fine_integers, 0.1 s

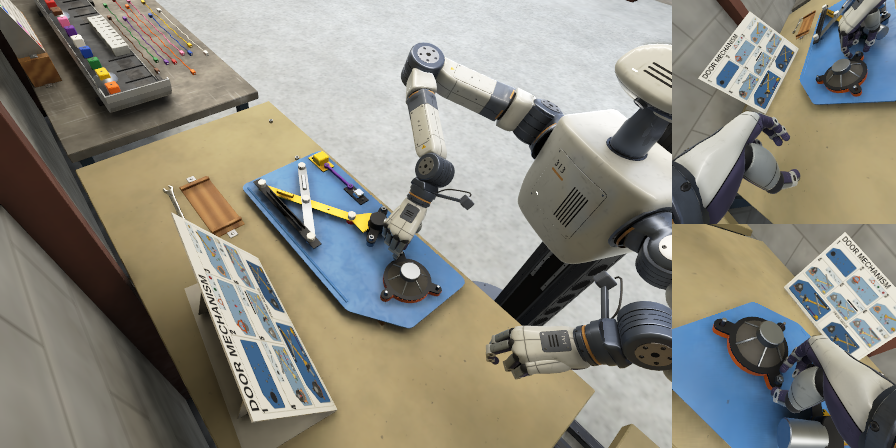R 490 -42 54, 5 4 -100, 78 62 6, 14, tips 15 26 124, 15 67 125, 7 44 74, -10 40 66, -22 39 59. L 421 299 162, 0 -1 -100, -91 42 0, 47, tips 15 -16 124, 24 -78 125, 6 -78 125, -10 -41 66, -21 -39 60. Base. Camera 837 440 826, -21 -60 -77, -97 25 6
49038,-4196,5405,13540,28044,915,1419,1467,2606,12443,1542,6681,12541,659,4370,7384,-994,4005,6568,-2167,3922,5908,42146,29885,16217,16830,-26486,71,4651,1535,-1609,12440,2389,-7761,12526,633,-7759,12528,-976,-4064,6580,-2110,-3879,5996,0,0,0

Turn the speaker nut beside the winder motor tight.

49018,-4167,5398,13533,28040,907,1299,1469,2900,12443,1538,6441,12541,574,4321,7352,-996,4007,6519,-2096,3899,5824,42135,29902,16217,16831,-26485,74,4632,1540,-1619,12442,2388,-7751,12527,636,-7750,12530,-979,-4070,6581,-2086,-3872,5998,3,-2,0
